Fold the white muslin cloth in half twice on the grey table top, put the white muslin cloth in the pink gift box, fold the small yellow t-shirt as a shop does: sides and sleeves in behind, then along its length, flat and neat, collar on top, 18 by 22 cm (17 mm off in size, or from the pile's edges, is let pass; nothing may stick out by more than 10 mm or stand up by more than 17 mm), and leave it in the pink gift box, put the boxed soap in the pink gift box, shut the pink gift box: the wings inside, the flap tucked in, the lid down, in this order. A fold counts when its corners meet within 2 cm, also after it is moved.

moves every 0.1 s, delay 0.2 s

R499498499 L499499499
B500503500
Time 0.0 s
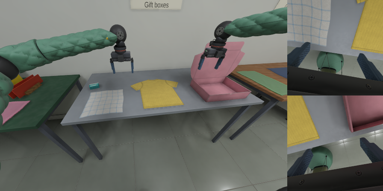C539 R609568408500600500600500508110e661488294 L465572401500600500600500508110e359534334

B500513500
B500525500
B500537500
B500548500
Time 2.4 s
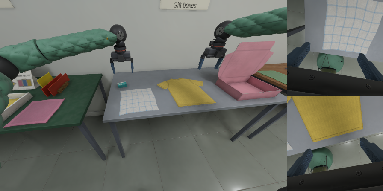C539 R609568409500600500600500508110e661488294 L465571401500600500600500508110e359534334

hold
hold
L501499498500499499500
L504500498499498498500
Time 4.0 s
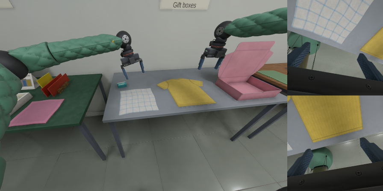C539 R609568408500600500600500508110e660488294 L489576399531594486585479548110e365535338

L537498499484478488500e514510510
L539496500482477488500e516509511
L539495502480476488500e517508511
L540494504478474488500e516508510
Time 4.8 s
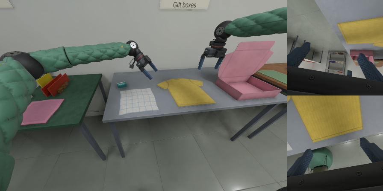C539 R609568408500600500600500508110e660488294 L521574402573565476528504596110e375538345

L534490521467471489500e520511511
L533490524464471489500e521512511
L531492529462471489500e522514511
L528495533461470488500e522515511
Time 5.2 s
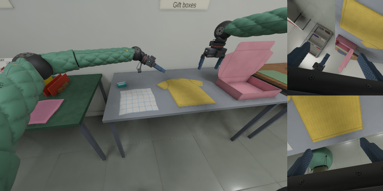C539 R608568408500600500600500508110e660487294 L536571411589542485492548587110e382540348

L524497536460470488500e521515510
L519500538459471488500e524513511
L516505541457471487500e524513510
L512508543457471486500
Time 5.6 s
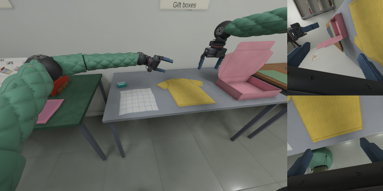C539 R608568408500600500600500508110e660487294 L547570426597523506476590537110e389543352

L509510542457471485500
L507508540457471484500
L507502536458472482500
L507498533457472481500
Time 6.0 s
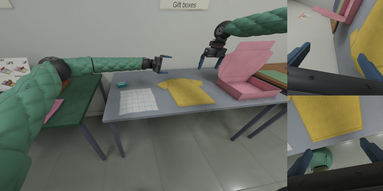C539 R608568408500600500600500508110e660487294 L552575444593516534495595469110e397546354

L506495528459474480500
L505494524460473479500e528499507
L505498519461474478500e528497506
L504499515461474478500e529495506
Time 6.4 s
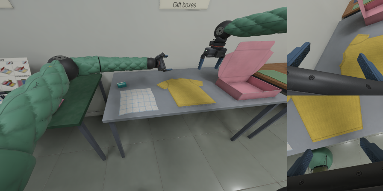C539 R608568408500600500600500508110e660487294 L555574457579519558540556427110e405545357

L503504510462474479500e529493505
L503509505463473480500e529493504
L503512500464473481500e530493504
L502513496465473481500e529495504
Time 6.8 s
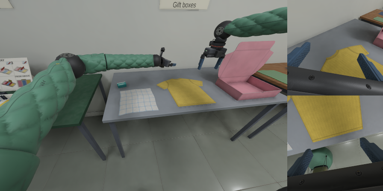C539 R608568408500600500600500508110e660487294 L556577462562533571576497435110e414542358

L501515491466473483500e528495503
L500516488468473485500e529495503
L498518485469471486500e529498503
L492522487471469489500e528503503
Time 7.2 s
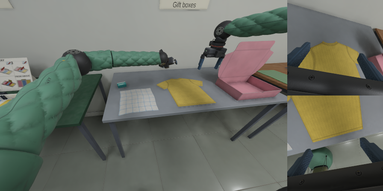C539 R608568408500600500600500508110e660487294 L557583460545555570587454481110e422538359

L484525491473468492500e526508503
L475527496475467496500e524510502
L468528499478468499500e524514503
L465526500481469501500e523516503
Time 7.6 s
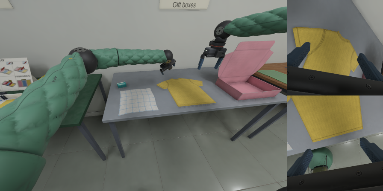C539 R608568408500600500600500508110e659487294 L551594457523577560575447540110e429538360

L465525498483470502500e521516502
L467522495485472503500e521516502
L469517493487474504500
L472515490487475504500
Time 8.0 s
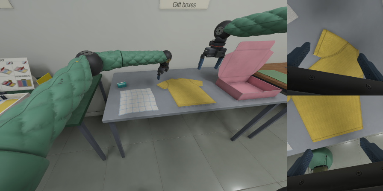C539 R608568408500600500600500508110e659487294 L539604456501589545553461575110e433541360

L476512489489477504500
L477510488490479505500
L479508488490481505500
L482506488491482505500
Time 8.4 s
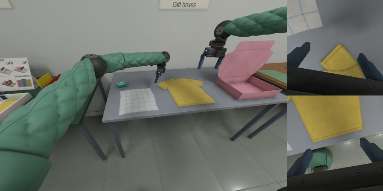C539 R608568408500600500600500508110e659487294 L527611452482595523521481596110e437545361

L484504488492484505500
L487502488494486504500
L488502490495488504500
L490501491495490504500
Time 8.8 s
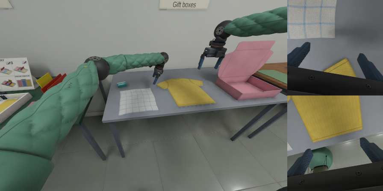C539 R608568408500600500600500508110e659487294 L521614448473596508501492600110e439547361

L492500492495492503500
L494499493497494502500
L494499495498495502500
hold
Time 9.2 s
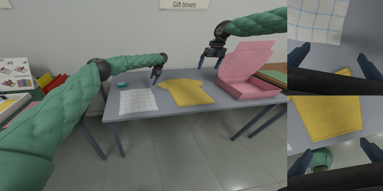C539 R608568408500600500600500508110e659487294 L518615445468595497487499599110e441549361

L498498498499498501500
L499498498
hold
hold
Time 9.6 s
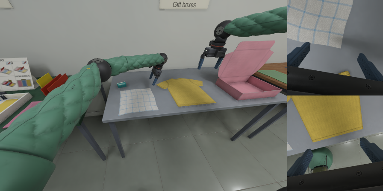C539 R608568408500600500600500508110e659487294 L517615444466594494483500599110e442550361

hold
hold
L498498498
L498497497
L498497497
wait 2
